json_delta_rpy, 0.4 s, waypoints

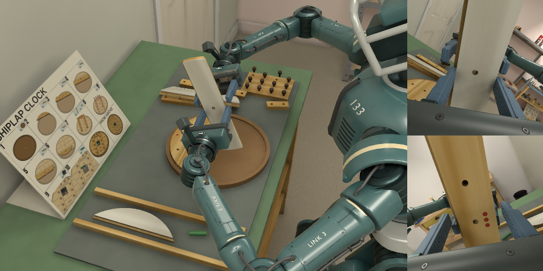R 463 -19 292, 1 100 -2, 94 -2 -35, 78. L 451 6 270, 0 -100 1, -94 0 35, 58. Base. Camera 244 915 1054, 19 -71 -68, -97 -24 -1

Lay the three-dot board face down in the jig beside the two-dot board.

{"right": {"position": {"x": 0.1, "y": -0.3, "z": -0.2}, "grip": 0.35}, "left": {"position": {"x": -0.1, "y": 0.0, "z": 0.3}, "rotation": {"roll": -0.1, "pitch": 0.0, "yaw": 0.0}, "grip": 0.43}, "base": {"forward": 0.0, "left": -0.1, "turn_left": 0.0}}
